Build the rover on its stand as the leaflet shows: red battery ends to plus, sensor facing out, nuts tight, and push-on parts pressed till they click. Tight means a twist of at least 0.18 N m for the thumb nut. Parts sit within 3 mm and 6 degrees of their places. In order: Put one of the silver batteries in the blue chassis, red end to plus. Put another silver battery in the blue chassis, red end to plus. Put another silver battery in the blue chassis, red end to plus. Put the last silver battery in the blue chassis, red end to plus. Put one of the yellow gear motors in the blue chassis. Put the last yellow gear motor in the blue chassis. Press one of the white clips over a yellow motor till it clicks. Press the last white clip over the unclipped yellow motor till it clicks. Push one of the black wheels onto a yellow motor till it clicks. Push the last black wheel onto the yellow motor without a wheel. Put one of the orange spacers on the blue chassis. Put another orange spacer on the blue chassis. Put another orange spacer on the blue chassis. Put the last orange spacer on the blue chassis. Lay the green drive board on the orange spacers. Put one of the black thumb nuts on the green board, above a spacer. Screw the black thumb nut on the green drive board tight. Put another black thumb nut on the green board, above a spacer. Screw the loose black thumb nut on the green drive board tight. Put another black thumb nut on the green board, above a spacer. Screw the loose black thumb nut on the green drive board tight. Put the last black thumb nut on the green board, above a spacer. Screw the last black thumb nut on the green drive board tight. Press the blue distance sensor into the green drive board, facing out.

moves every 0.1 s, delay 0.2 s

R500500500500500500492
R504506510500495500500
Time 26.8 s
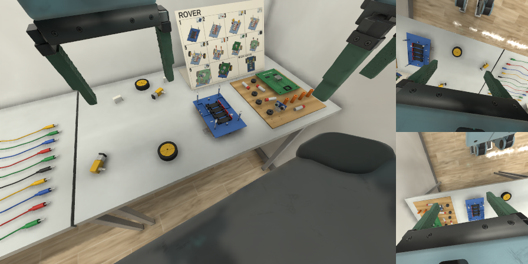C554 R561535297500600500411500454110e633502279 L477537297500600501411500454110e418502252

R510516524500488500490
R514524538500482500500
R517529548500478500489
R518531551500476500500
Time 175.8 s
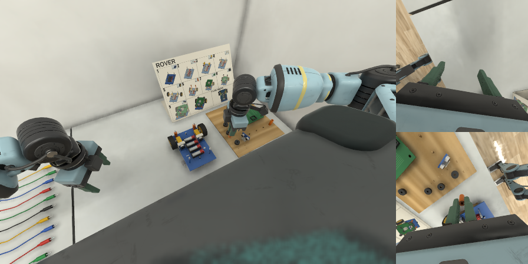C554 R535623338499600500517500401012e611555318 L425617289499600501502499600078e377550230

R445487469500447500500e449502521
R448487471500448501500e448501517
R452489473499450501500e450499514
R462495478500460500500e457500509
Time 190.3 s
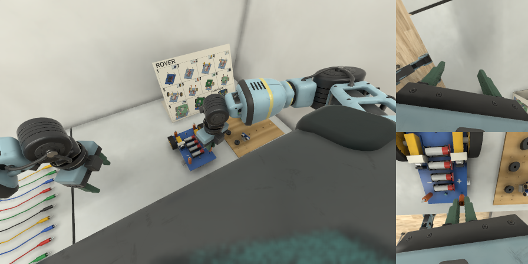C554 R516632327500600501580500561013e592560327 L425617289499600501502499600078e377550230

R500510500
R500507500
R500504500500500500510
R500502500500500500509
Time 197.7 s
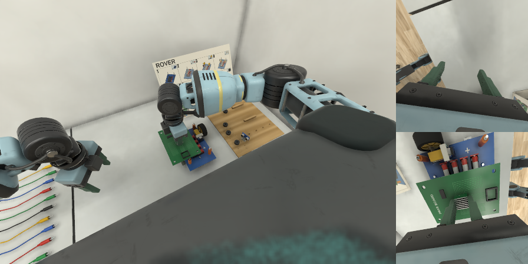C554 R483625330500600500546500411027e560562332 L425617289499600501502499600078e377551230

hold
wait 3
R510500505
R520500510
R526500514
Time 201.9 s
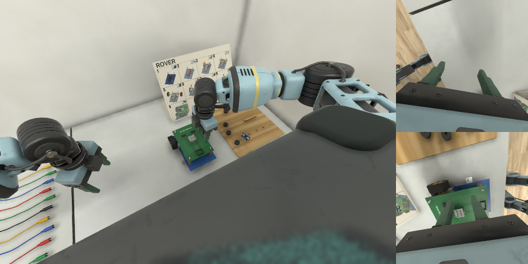C554 R512626339500600501546500411040e584559330 L425617289499600501502499600078e377550230

R557508507
R555508507
R548511505
R534514504
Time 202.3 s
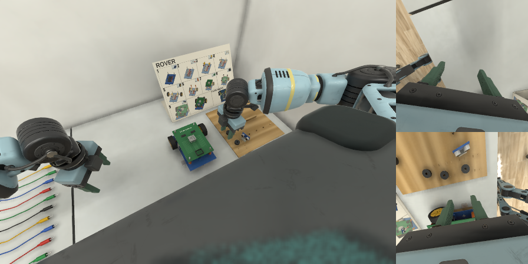C554 R537629342500600501546500411040e606556321 L425617289499600501502499600078e377550230

R520515502
R508514501
R502512500
R500509500
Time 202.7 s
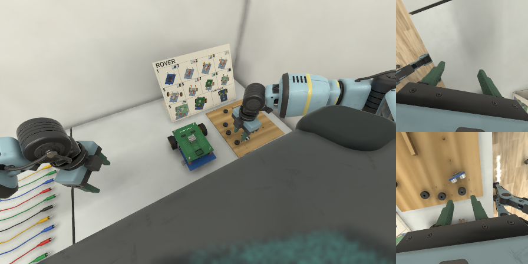C554 R550635343500600500546500411040e616555314 L425617289499600501502499600078e377550230

R500506500e498499502
R499503500
R499501500
R500501500
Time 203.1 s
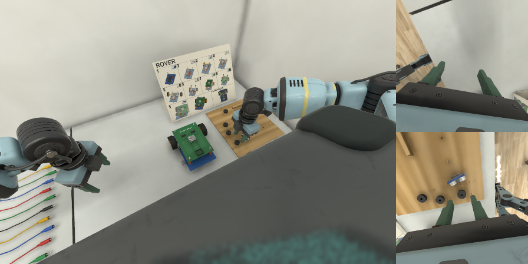C554 R550639344500600501546500411040e616556314 L425617289499600501502499600078e377550230

hold
hold
R500512500
R500522500499500500500
R500522500
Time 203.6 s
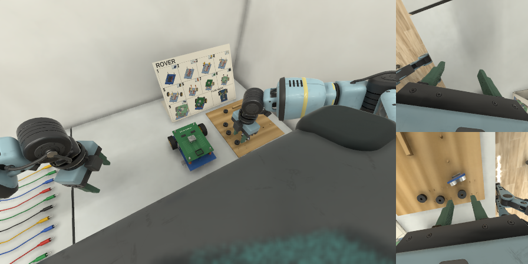C554 R550639344500600501546500411040e615556314 L425617289499600501502499600078e377550230

R500515500
R500510500
R500507500
R500504500
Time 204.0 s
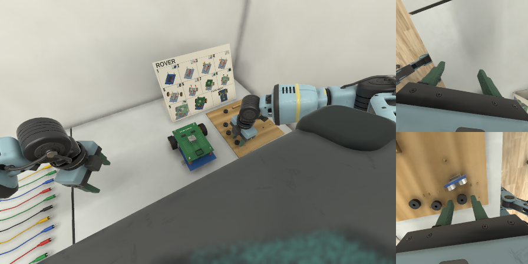C554 R550647344500600500546499411040e613559315 L425617289499600501502499600078e377550230

R500502500
hold
R500501500
hold
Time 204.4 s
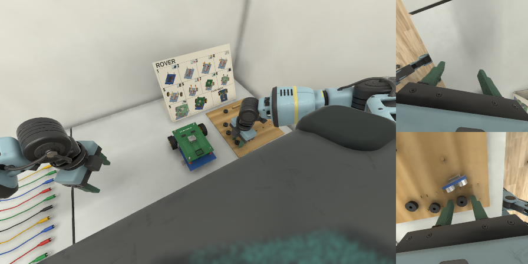C554 R550650344500600500546500411040e613560315 L425617289499600501502499600078e377550230

hold
R500500500500500500460
hold
hold
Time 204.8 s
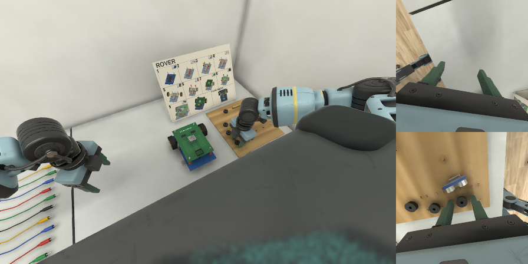C554 R550650344500600500546500411040e613560315 L425617289499600501502499600078e377550230

hold
R500498500
R500487500
R498475501
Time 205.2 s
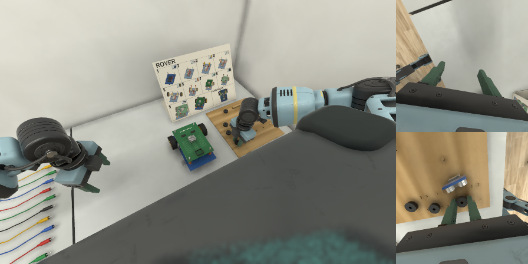C554 R550650344500600500546500411024e613560315 L425617289499600501502499600078e377550230

R491466502500495500500
R480464501500488500500
R463470503500475500500e478494517
R448479504500464500500
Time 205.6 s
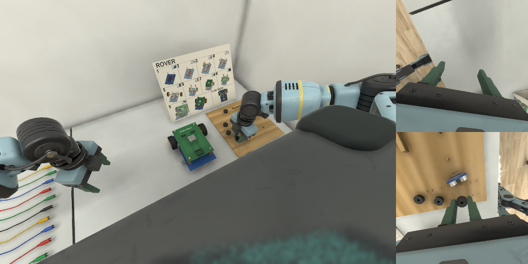C554 R548640344500600500549500413024e614557315 L425617289499600501502499600078e377550230

R441484504500459500500
R440486504500458500500
R440485504500459500500
R440485504501459500500
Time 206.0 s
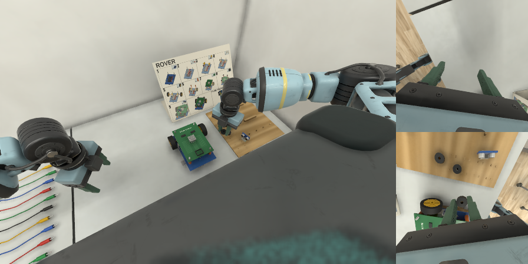C554 R528630345500600500584500446024e600557324 L425617289499600501502499600078e377551230

R440486504501459501500e445494514
R441486504500459501500
R444488504500459500500
R449492504501461500500
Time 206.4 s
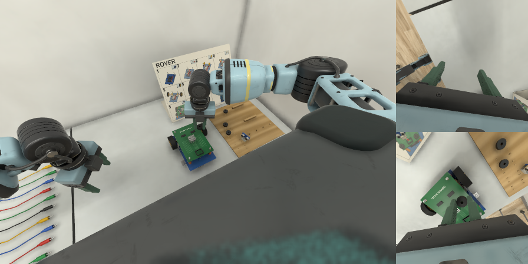C554 R502623347500600500600500505024e576556332 L425617289499600501502499600078e377550230

R462500503501473501500
R475509501500486501500
R489513501500494500500
R497513500
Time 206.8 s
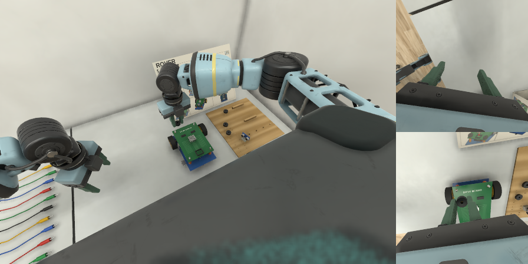C554 R480620348500600500583500556024e555555333 L425617289499600501502499600078e377550230

R500510500
R501508500
R501505500
R500503500
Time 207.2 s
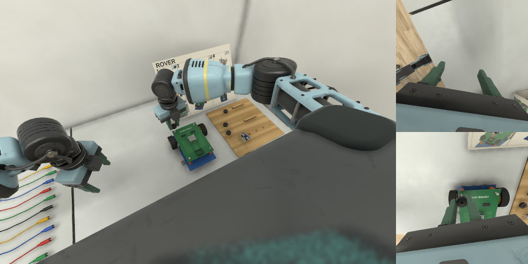C554 R477625348500600500580500560024e551558332 L425617289499600501502499600078e377550230

hold
hold
hold
hold
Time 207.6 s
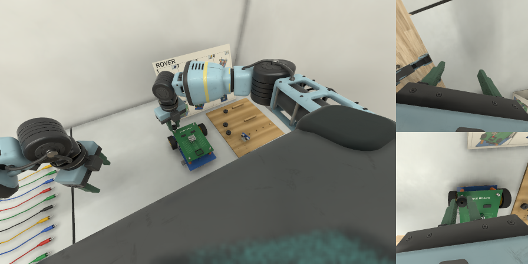C554 R477627348500600500580500560024e551559332 L425617289499600501502499600078e377550230

hold
R501502500
R501505499500499500500
R501506499
R500505500
R500505500
R500505500
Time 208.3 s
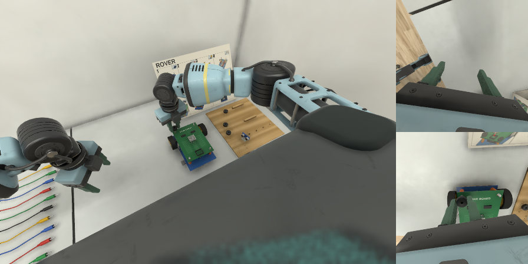C554 R477628348500600500580500561024e552560332 L425617289499600501502499600078e377550230

R500504500
R500504500
R500505499
R500505499
